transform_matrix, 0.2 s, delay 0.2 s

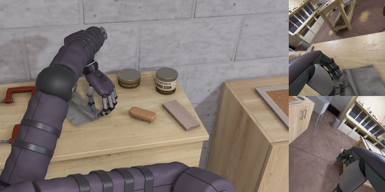R 557 95 1063, 0 0 -100, 100 0 0, 114, tips 15 -24 137, 21 109 141, 4 109 141, -13 110 136, -28 111 118. L 202 753 918, -8 5 -100, -84 54 9, 16, tips 15 -27 140, 21 -58 140, 4 -57 141, -13 -57 136, -27 -60 121. Camera 338 -277 1725, 2 81 -58, 100 0 4
right matrix: 0.001 1.000 -0.002 0.557 1.000 -0.001 -0.002 0.095 -0.002 -0.002 -1.000 1.063; gripper: 0.114; thumb: 0.015 -0.024 0.137; index: 0.021 0.109 0.141; middle: 0.004 0.109 0.141; ring: -0.013 0.110 0.136; little: -0.028 0.111 0.118
left matrix: -0.543 -0.836 -0.080 0.202 -0.840 0.541 0.047 0.753 0.004 0.093 -0.996 0.918; gripper: 0.016; thumb: 0.015 -0.027 0.140; index: 0.021 -0.058 0.140; middle: 0.004 -0.057 0.141; ring: -0.013 -0.057 0.136; little: -0.027 -0.060 0.121

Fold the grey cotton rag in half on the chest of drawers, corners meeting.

right matrix: 0.001 1.000 -0.001 0.556 1.000 -0.001 -0.001 0.095 -0.001 -0.001 -1.000 1.063
left gripper: 0.003; thumb: 0.015 -0.033 0.140; index: 0.021 -0.051 0.140; middle: 0.004 -0.049 0.141; ring: -0.013 -0.049 0.136; little: -0.027 -0.052 0.121
